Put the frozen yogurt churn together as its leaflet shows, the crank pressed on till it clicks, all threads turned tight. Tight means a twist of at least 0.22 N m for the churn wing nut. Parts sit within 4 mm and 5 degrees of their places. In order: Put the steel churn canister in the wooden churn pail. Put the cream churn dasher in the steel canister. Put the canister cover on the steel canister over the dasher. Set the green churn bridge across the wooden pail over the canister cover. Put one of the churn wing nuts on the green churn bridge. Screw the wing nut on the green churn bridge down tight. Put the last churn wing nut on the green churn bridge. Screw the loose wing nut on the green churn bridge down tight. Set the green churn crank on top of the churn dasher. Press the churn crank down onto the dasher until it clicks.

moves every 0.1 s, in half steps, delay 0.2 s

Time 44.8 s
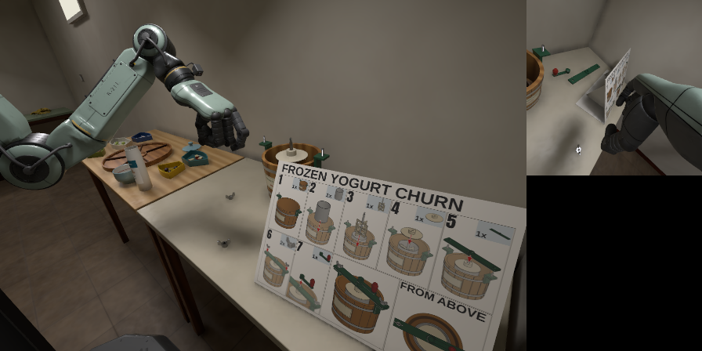C528 R471551385500600500584500446028t522523629i522589631m508552589r487549580e377540366

B509500471
R503500497 B512500462
B514499454
B516499447
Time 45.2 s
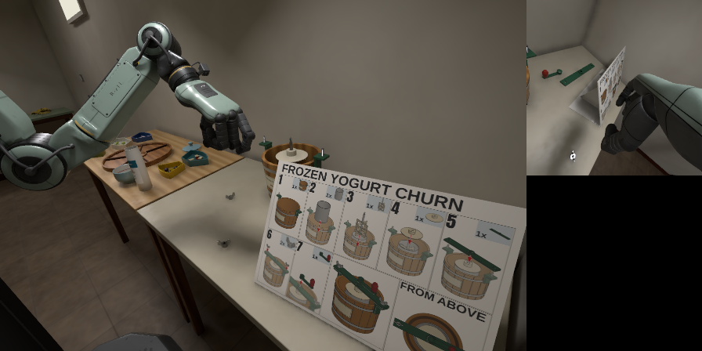C528 R476551377500600500581500441028t522523629i522589631m508552589r487549580e381540364

R500500498 B518499443
B520499439
B521499436
B521499434
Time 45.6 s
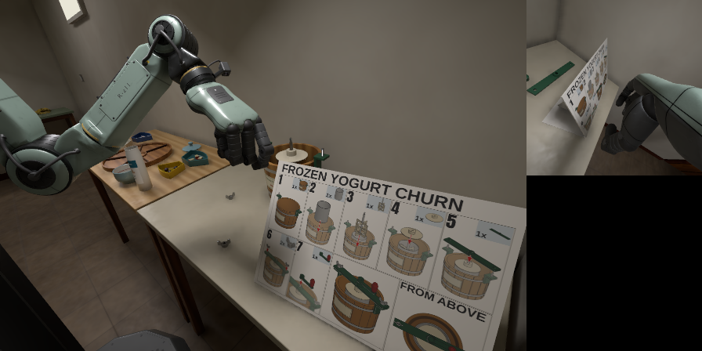C528 R486551356500600500571500429028t522523629i522589631m508552589r487549580e390540359

R500500498 B521498434
B520498436
B519499441
B517499447
